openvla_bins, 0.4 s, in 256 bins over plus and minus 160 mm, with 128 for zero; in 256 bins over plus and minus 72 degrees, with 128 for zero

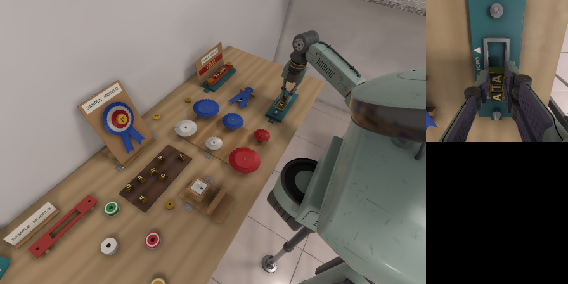R 321 -204 1035, -5 63 78, 83 46 -32, 19. Base. Camera 1586, 4 -62 -78

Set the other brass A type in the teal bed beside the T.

127 133 131 128 128 128 29 128 128 128
